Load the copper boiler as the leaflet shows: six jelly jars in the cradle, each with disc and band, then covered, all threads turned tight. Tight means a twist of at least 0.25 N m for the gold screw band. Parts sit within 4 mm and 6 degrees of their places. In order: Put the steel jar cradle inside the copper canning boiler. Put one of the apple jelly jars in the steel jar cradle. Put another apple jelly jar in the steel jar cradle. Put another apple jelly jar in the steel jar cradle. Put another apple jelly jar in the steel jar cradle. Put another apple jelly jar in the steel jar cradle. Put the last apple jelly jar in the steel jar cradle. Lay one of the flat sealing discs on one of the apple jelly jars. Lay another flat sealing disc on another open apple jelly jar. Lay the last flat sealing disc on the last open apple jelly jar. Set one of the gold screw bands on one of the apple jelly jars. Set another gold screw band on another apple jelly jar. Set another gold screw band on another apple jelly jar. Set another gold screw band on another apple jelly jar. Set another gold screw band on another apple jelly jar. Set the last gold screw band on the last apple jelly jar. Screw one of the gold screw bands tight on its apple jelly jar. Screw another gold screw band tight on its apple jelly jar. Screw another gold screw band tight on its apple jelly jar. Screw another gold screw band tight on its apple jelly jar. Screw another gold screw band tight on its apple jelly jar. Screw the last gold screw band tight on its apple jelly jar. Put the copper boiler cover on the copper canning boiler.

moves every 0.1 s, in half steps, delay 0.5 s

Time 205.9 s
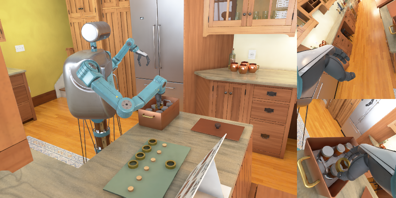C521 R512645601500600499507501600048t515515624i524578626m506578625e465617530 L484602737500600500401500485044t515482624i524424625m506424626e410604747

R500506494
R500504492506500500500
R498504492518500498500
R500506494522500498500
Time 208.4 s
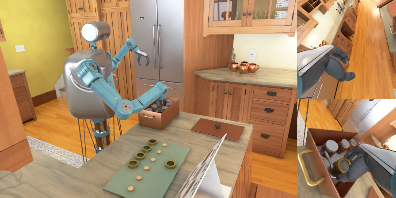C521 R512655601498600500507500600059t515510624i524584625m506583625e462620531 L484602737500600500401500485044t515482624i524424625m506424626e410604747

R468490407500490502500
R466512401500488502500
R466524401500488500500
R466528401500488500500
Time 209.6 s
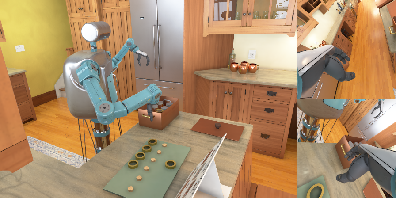C521 R497646557499600501490499600063t515508624i524586625m506586625e443610502 L484602737500600500401500486044t515482624i524424625m506424626e410604747

R466528401500488500500
R466528401500488500500
R466528401498488500500
R466526401498490500500
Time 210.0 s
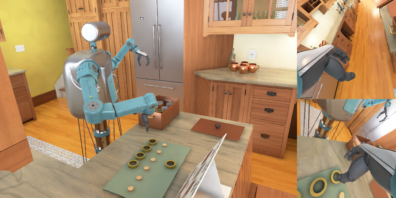C521 R490651537500600501482499598063t515508624i524586625m506586625e432604494 L484602737500600500401500485044t515482624i524424625m506424626e410604747

R468526403498490500500
R468526405498490500500
R472522419498490500500
R479516440498492500500
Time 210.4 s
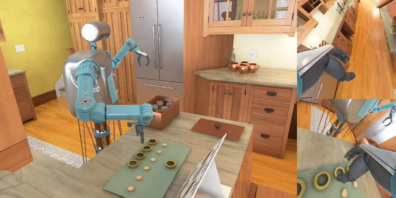C521 R481658513500600501473500596063t515508624i524586625m506586625e423597488 L484602737500600500401500485044t515482624i524424625m506424626e410604747

R489510464
R496506486
hold
R500500500
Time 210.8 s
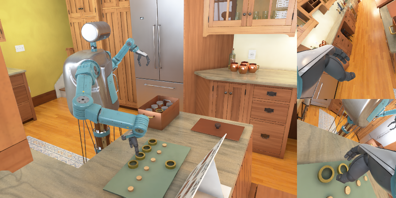C521 R475662496500600501467500594063t515508624i524586625m506586625e422595487 L484602737500600500401500485044t515482624i524424625m506424626e410604747

hold
R500502500
R500518500
R502534500500498500500
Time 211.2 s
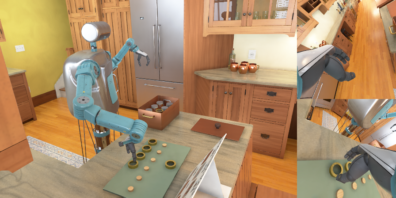C521 R473664489500600500465500593063t515508624i524586625m506586625e422596488 L484602737500600500401500485044t515482624i524424625m506424626e410604747

R502544500
R502544500
R500540500500500500500
R500532500
R500518500
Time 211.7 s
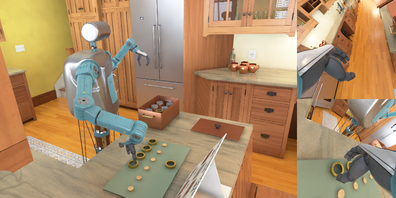C521 R473667489500600500464500593063t515508624i524586625m506586625e423596488 L484602737500600500401500485044t515482624i524424625m506424626e410604747

hold
R500502500
Rt500503500i500498500m500497500
Rt500506500i500495500m500495500
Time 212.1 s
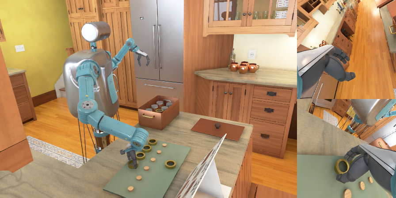C521 R473675489500600500464500593063t515508624i524586625m506586625e425602491 L484602737500600500401500485044t515482624i524424625m506424626e410604747

hold
Rt500505500i500495500m500495500
Rt500504500i500495500m500495500
Rt500504500i500495500m500495500
Rt500499500i500501500m500499500
Rt501505500i500499500m500499500
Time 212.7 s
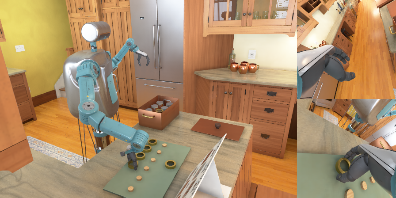C521 R473677489500600500464500593059t515510624i524584625m506584625e426604492 L484602737500600500401500485044t515482624i524424625m506424626e410604747

Rt501510499i500496499m500497499
Rt501514498i500493499m500495499
hold
Rt501514498i499492499m500493498
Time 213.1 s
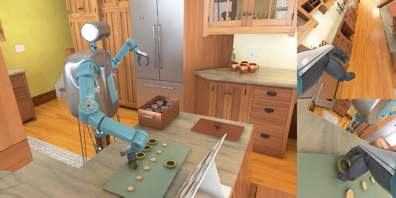C521 R473677489500600500464500593050t515513624i524579626m506579625e426604492 L484602737500600500401500485044t515482624i524424625m506424626e410604747

hold
Rm500493499
hold
hold
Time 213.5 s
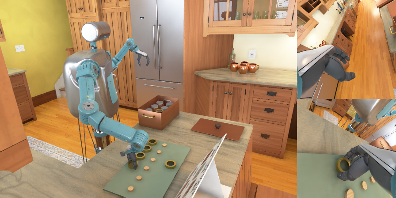C521 R473677489500600500464500593049t515515624i524579625m506579625e426604492 L484602737500600500401500485044t515482624i524424625m506424626e410604747

R500472500
R504444506500502500500
R512422524500506500500
R521416546500512500500
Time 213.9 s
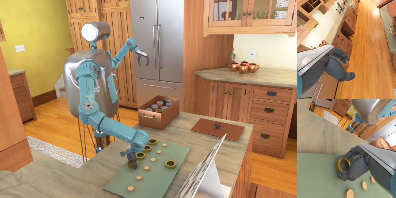C521 R473677489500600500464500593048t515515624i524579625m506578625e426604492 L484602737500600500401500485044t515482624i524424625m506424626e410604747

R531424569502518500500e490460484
R538438585502522502500e500474492
R542446593502524502500e506490498
R544448595502524500500e510502502
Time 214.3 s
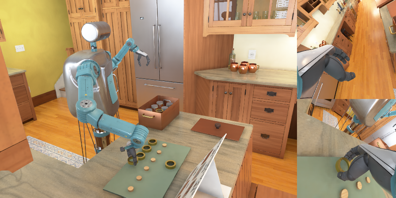C521 R474669490500600500465500594048t515515624i524579625m506578625e424601490 L484602737500600500401500485044t515482624i524424625m506424626e410604747

R544448595502526498500e516512506
R542450597502526500500e522518510
R540456601502526500500
R536462603502526500500
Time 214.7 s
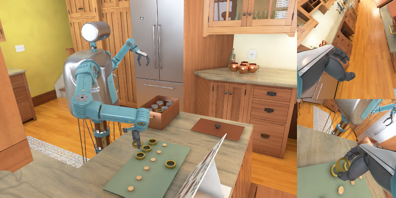C521 R481654505499600499477501597048t515515624i524579625m506578625e422593487 L484602737500600500401500485044t515482624i524424625m506424626e410604747

R530468607502526498500
R526472609500528498500
R520480612500528500500
R514488614502528500500
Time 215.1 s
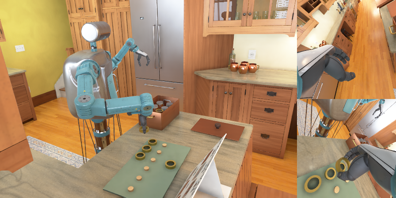C521 R490644525499600500495500600048t515515624i524579625m506578625e425594488 L484602737500600500401500485044t515482624i524424625m506424626e410604747

R508496614502528500500
R502502614502528500500
R496510616502528500500
R492514616502528498500
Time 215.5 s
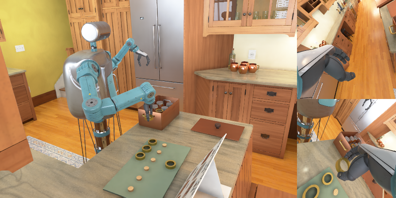C521 R496637547500600499515501599048t515515624i524579625m506578625e432600492 L484602737500600500401500485044t515482624i524424625m506424626e410604747

R490518614500528498500
R488522612500526500500
R486522610502526500500t500513498
R486520602502524500500
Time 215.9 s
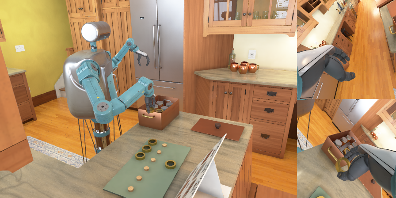C521 R498637571499600500534501594048t515515624i524579625m506578625e442608500 L484602737500600500401500485044t515482624i524424625m506424626e410604747

R488516582500520498500
R493512558500514498500
R497506532
R500502510500502500500
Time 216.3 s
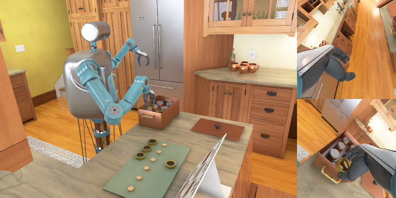C521 R495642598500600500554500584048t515515624i524579625m506578625e452621519 L484602737500600500401500485044t515482624i524424625m506424626e410604747

hold
hold
hold
R502516502494500504500
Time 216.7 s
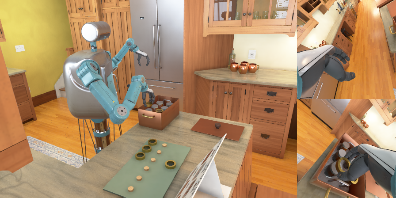C521 R494644611500600500563500578048t515515624i524579625m506578625e455626530 L484602737500600500401500485044t515482624i524424625m506424626e410604747

R504532504488500510500
R504536506486500510500
R504530506488500508500
R502524504
R500518500498500502500
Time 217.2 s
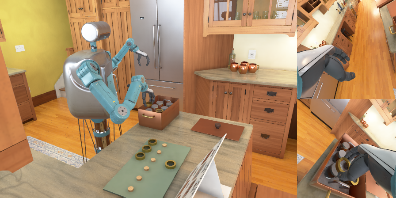C521 R494644612500600500563500578048t515515624i524579625m506578625e456626532 L484602737500600500401500485044t515482624i524424625m506424626e410604747

R498512496
R496504494502500500500
R496504494510500492500
R496506496516500486500
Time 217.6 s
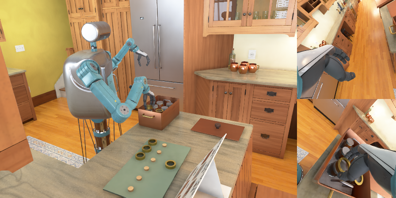C521 R495651612494599490563511577048t515515624i524579625m506578625e458626535 L484602737500600500401500485044t515482624i524424625m506424626e410604747

R498508496514500488500
R502508500510500492500
hold
hold
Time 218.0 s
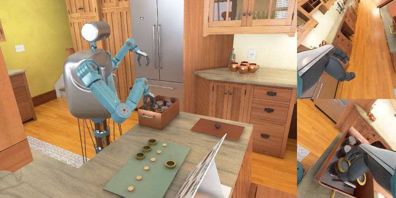C521 R494653612493599491563512577048t515515624i524579625m506578625e457627534 L484602737500600500401500485044t515482624i524424625m506424626e410604747

hold
Rt500507499i500497500m500497499
Rt500499500i500500501m500499500
Ri500501500m500501500
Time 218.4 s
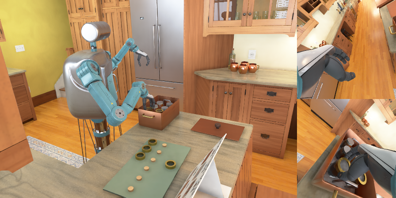C521 R494655612501600500563499578048t515515624i524578625m506578625e451629530 L484602737500600500401500485044t515482624i524424625m506424626e410604747

Rt500499500i500502500m500502500
Rt500498500i500502499m500503500
Rt500497500i500503500m500503500
Rt500497500i500503500m500503500
Rm500503500
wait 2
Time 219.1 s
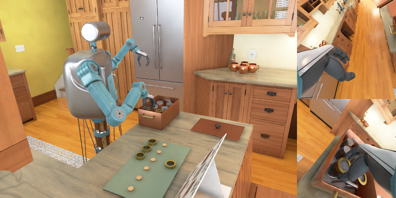C521 R494655612501600501563499578052t515513624i524580625m506580625e451629529 L484602737500600500401500485044t515482624i524424625m506424626e410604747

R500486500t501500500
R500460498
R502434486t500498500i500503500m500502500
R507416468500502500500
R513428440500506500500t500498500m500502500
R520462410500508500500
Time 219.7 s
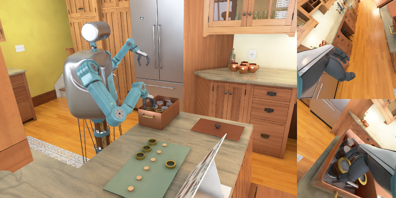C521 R494654612501600501563499578059t515510624i524583625m506584625e451629529 L484602737500600500401500485044t515482624i524424625m506424626e410604747

R522496392500508502500
R524516388500508502500
R524524390500508500500
R524528390498510500500
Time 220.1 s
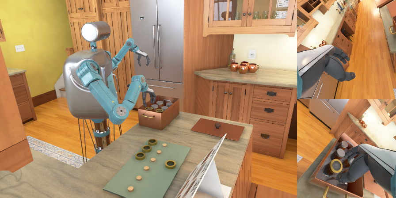C521 R495641607502600501564498577062t515508624i524586625m506585625e455625528 L484602737500600500401500485044t515482624i524424625m506424626e410604747

R524528390498510500500
R524528390500508500500
R524526390500508500500
R524526390500510502500
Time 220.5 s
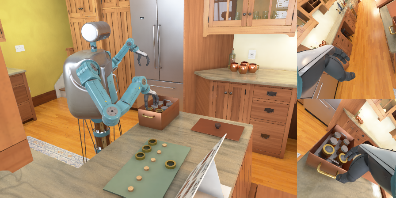C521 R500640585501600501568498573063t515508624i524586625m506586625e448619512 L484602737500600500401500486044t515482624i524424625m506424626e410604747

R524528390498510502500
R524528388498508500500
R524526388500508500500
R524526390500510500500
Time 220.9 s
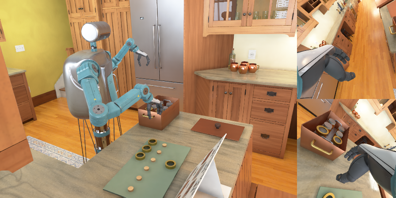C521 R505646562501600501573499569063t515508624i524586625m506586625e435611499 L484602737500600500401500485044t515482624i524424625m506424626e410604747

R522528390498510500500
R522528390498510500500
R524526390500508500500
R524526390500508500500
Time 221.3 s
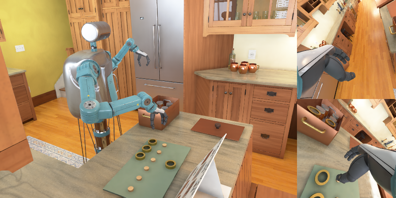C521 R509651539501600500577499564063t515508624i524586625m506586625e428603492 L484602737500600500401500485044t515482624i524424625m506424626e410604747

R524526392498508500500
R522526394498510500500
R520522408498508500500
R515518430498506500500
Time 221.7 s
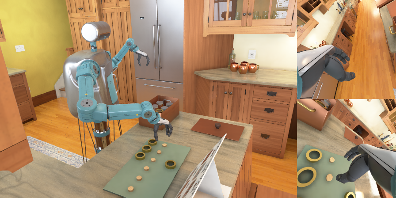C521 R514657515500600501581499558063t515508624i524586625m506586625e426600490 L484602737500600500401500485044t515482624i524424625m506424626e410604747

R511512458
R504504482
hold
hold
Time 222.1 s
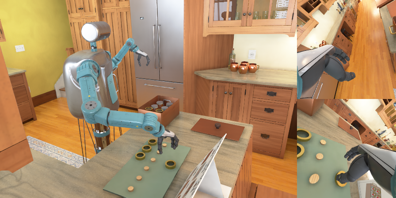C521 R519662493500600501585499553063t515508624i524586625m506586625e430603493 L484602737500600500401500485044t515482624i524424625m506424626e410604747

hold
R504518500
R506536500
R506546500498502502500
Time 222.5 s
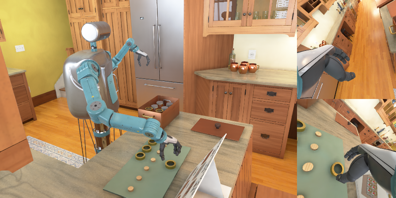C521 R520664485500600501585499552063t515508624i524586625m506586625e436605495 L484602737500600500401500485044t515482624i524424625m506424626e410604747

R504544500
R502540500
R500532500
R500520500
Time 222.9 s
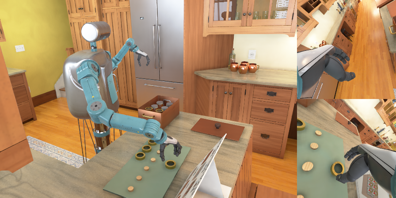C521 R521667485500600500586500552063t515508624i524586625m506586625e437605496 L484602737500600500401500485044t515482624i524424625m506424626e410604747

hold
hold
Rt500504500i500497500m500497500
R500502500t500506500i500495500m500495500
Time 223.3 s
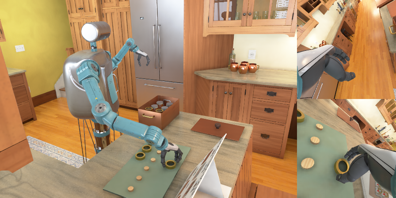C521 R521675485499600500586501551063t515508624i524586625m506586625e441609500 L484602737500600500401500485044t515482624i524424625m506424626e410604747

Ri500495500
Rt500505500i500495500m500495500
Rt500504500i500495500m500495500
Rt500504500i500495500m500495500
Rt500499500i499500500m500495500
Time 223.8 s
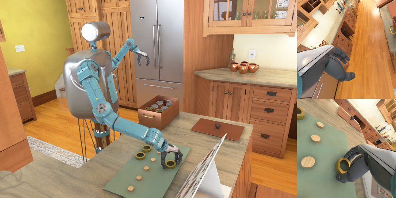C521 R521677485500600499586501551060t515510624i524585625m506585625e441610501 L484602737500600500401500485044t515482624i524424625m506424626e410604747

Rt500501500i499500500m500500501
Rt501506500i499497500m500499500
Rt501512499i500494500m500497499
Rt501515498i500493499m500495498
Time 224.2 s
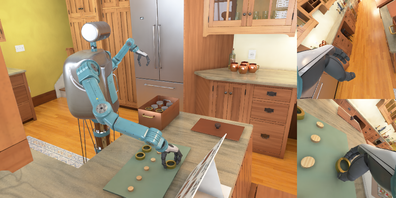C521 R521677485500600499586501551050t515514624i524579625m506579625e442610501 L484602737500600500401500485044t515482624i524424625m506424626e410604747

Rt501513498
Rt501513498i499492499m500493499
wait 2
R500476502
R500448506
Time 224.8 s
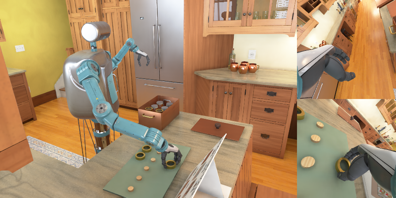C521 R521677485500600499586501551049t515515624i524579626m506578625e441610501 L484602737500600500401500485044t515482624i524424625m506424626e410604747

R502424522
R501416544
R499426570
R498440590
R500448598
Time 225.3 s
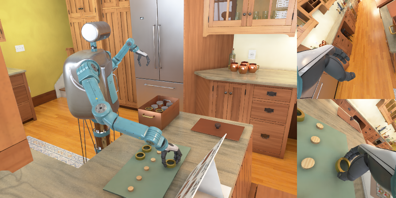C521 R521674486499600499586501551048t515515624i524579625m506578625e441609500 L485602737500600500401500485044t515482624i524424625m506424626e410604747

R500450600
R500452602
R500454602
R500456602
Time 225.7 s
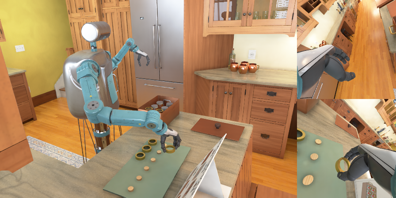C521 R521658497500600499586501551048t515515624i524579625m506578625e433604494 L484602737500600500401500485044t515482624i524424625m506424626e410604747

R500460604
R500464606
R500470606502498500500
R500476608
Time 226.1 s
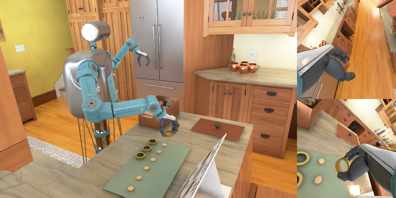C521 R522648518500600499586501551048t515515624i524579625m506578625e432601492 L484602737500600500401500485044t515482624i524424625m506424626e410604747

R500482610
R500488610502500500500
R500494610
R500500612
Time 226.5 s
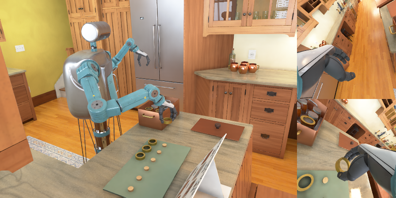C521 R522639542500600499586501551048t515515624i524579625m506578625e440605497 L484602737500600500401500485044t515482624i524424625m506424626e410604747

R500506612
R500512610
R500516610
R500520608
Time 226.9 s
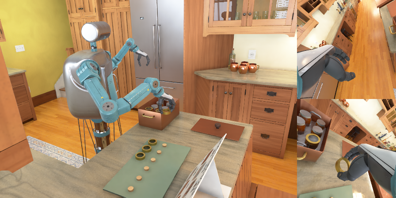C521 R522636563500600500586500551048t515515624i524579625m506578625e448609504 L484602737500600500401500485044t515482624i524424625m506424626e410604747

R500520608
R500520606t500514498i500492499
R500518600
R498516578
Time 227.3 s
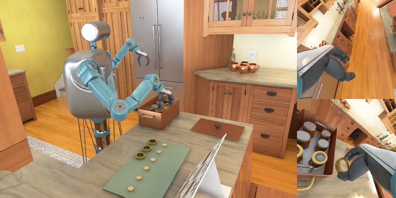C521 R522638586499600500586501551048t515515624i524579625m506578625e458615519 L484602737500600500401500485044t515482624i524424625m506424626e410604747

R499512554
R499506528
hold
hold
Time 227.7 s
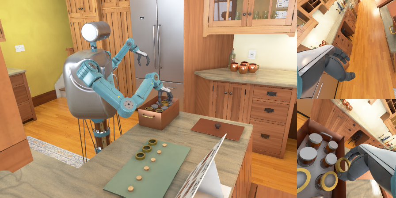C521 R522642609499600500586501551048t515515624i524579625m506578625e465619536 L484602737500600500401500485044t515482624i524424625m506424626e410604747

R500500500500500498500
R500500500
hold
R502508500498500504500
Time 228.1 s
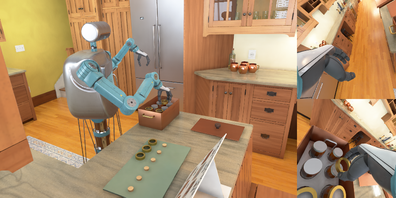C521 R522644619499600500586500551048t515515624i524579625m506578625e468620546 L484602737500600500401500485044t515482624i524424625m506424626e410604747

R504522500494500512500
R506530500492500514500
R508532502490500514500
R506528502492500510500
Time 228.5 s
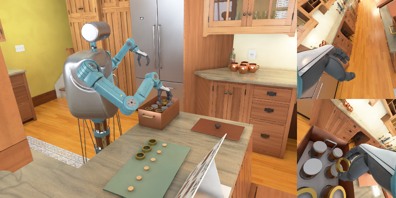C521 R522644619500600500586500551048t515515624i524579625m506578625e467620546 L484602737500600500401500485044t515482624i524424625m506424626e410604747

R502522500496500506500
R498514498
R496506498t502514498i499492499
R494504496504500494500e494504482
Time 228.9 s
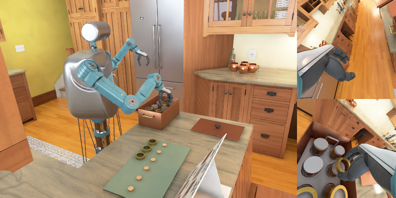C521 R523650618491599495585510551048t514515624i524579625m506578625e469619549 L484602737500600500401500485044t515482624i524424625m506424626e410604747

R494506496510500484500
R496508496512500480500
R498508498508500486500
R500506500504500494500
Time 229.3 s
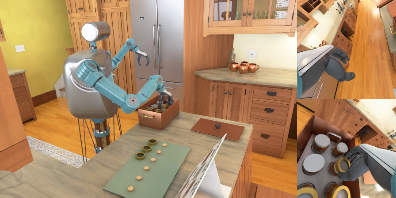C521 R523653618489599493585513551048t515515624i524579625m506578625e469620550 L484602737500600500401500485044t515482624i524424625m506424626e410604747

hold
hold
hold
Rt501507500i499496500m500497500
